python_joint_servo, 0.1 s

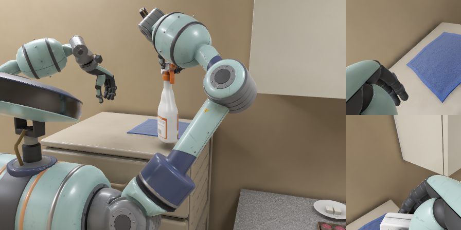R joints -22 146 71 91 96 -82 118, 534 -153 1514, 54 45 -71, 64 -77 0, 18, tips 14 35 123, 21 68 125, 4 68 126, -13 61 121. L joints 134 29 -98 82 99 -79 43, 579 97 1378, 4 -1 -100, -98 20 -4, 40, tips 15 -20 124, 21 -74 125, 4 -74 125, -12 -75 122. Torso joints 448. Camera -503 -471 1617, 93 27 -24, 28 -96 2
right.servo_j([-0.387, 2.543, 1.234, 1.592, 1.682, -1.438, 2.052])
right.gripper.move(0.018)
right.move_thumb(0.014, 0.035, 0.123)
right.move_index(0.021, 0.068, 0.125)
right.move_middle(0.004, 0.068, 0.126)
right.move_ring(-0.013, 0.061, 0.121)
left.servo_j([2.344, 0.504, -1.704, 1.433, 1.736, -1.380, 0.753])
left.gripper.move(0.040)
left.move_thumb(0.015, -0.020, 0.124)
left.move_index(0.021, -0.074, 0.125)
left.move_middle(0.004, -0.074, 0.125)
left.move_ring(-0.012, -0.075, 0.122)
torso.move(0.448)

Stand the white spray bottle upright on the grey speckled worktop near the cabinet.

right.servo_j([-0.382, 2.543, 1.236, 1.588, 1.685, -1.443, 2.047])
right.gripper.move(0.003)
right.move_thumb(0.020, 0.066, 0.108)
right.move_index(0.020, 0.048, 0.119)
right.move_middle(0.005, 0.055, 0.121)
right.move_ring(-0.012, 0.058, 0.120)
left.servo_j([2.345, 0.505, -1.704, 1.437, 1.736, -1.380, 0.755])
left.move_thumb(0.015, -0.019, 0.124)
left.move_index(0.021, -0.074, 0.126)
left.move_ring(-0.012, -0.074, 0.122)
